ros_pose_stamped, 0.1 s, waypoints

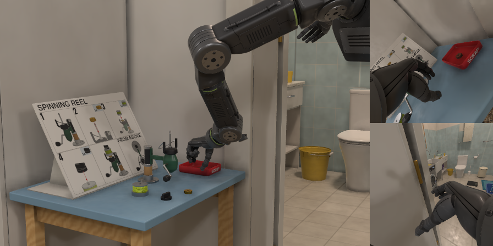R 491 -104 460, 59 47 -66, 64 -76 2, 81, tips 13 -10 103, 18 89 104, 3 90 105, -11 90 102, -24 88 86. L 494 313 64, 31 10 -94, -93 -16 -33, 36, tips 12 -15 104, 20 -64 105, 5 -64 105, -8 -33 55, -18 -33 49. Base. Camera -831 1138 437, 85 -50 -16, -51 -86 0
right_pose: {position: {x: 0.4909, y: -0.1036, z: 0.4600}, orientation: {x: -0.853, y: -0.316, z: -0.393, w: 0.133}}
right_gripper: {position: 0.0806}
right_thumb: {thumb_x: 0.0125, thumb_y: -0.0104, thumb_z: 0.1033}
right_index: {index_x: 0.0178, index_y: 0.0890, index_z: 0.1043}
right_middle: {middle_x: 0.0033, middle_y: 0.0896, middle_z: 0.1053}
right_ring: {ring_x: -0.0106, ring_y: 0.0899, ring_z: 0.1022}
right_little: {little_x: -0.0236, little_y: 0.0879, little_z: 0.0858}
left_pose: {position: {x: 0.4939, y: 0.3134, z: 0.0639}, orientation: {x: -0.758, y: 0.631, z: -0.089, w: 0.141}}
left_gripper: {position: 0.0363}
left_thumb: {thumb_x: 0.0125, thumb_y: -0.0148, thumb_z: 0.1043}
left_index: {index_x: 0.0199, index_y: -0.0636, index_z: 0.1051}
left_middle: {middle_x: 0.0053, middle_y: -0.0639, middle_z: 0.1048}
left_ring: {ring_x: -0.0085, ring_y: -0.0334, ring_z: 0.0550}
left_little: {little_x: -0.0183, little_y: -0.0331, little_z: 0.0487}
base: {forward: 0.0000, left: 0.0000, turn_left: 0.000}

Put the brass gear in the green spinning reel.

right_pose: {position: {x: 0.4909, y: -0.1033, z: 0.4599}, orientation: {x: -0.853, y: -0.316, z: -0.393, w: 0.132}}
left_pose: {position: {x: 0.4235, y: 0.3656, z: 0.0581}, orientation: {x: -0.786, y: 0.597, z: -0.073, w: 0.144}}
left_gripper: {position: 0.0358}
left_thumb: {thumb_x: 0.0126, thumb_y: -0.0147, thumb_z: 0.1043}
left_index: {index_x: 0.0199, index_y: -0.0637, index_z: 0.1050}
left_ring: {ring_x: -0.0085, ring_y: -0.0334, ring_z: 0.0547}
left_little: {little_x: -0.0173, little_y: -0.0331, little_z: 0.0499}
